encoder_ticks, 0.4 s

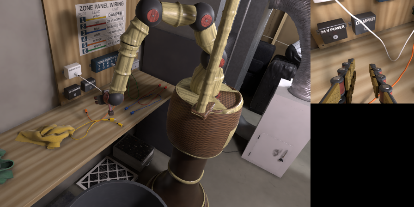R joints -50 32 45 90 84 -53 -16, 549 275 996, 74 -35 -57, -42 -91 1, 28. Torso joints 424. Base. Camera -228 1006 1738, 39 -72 -58, -83 -55 12
1481,2418,2559,3069,3003,1450,1868,28,424,0,0,2048

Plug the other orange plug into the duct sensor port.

1494,2577,2482,2916,3094,1450,1779,28,424,0,0,2048
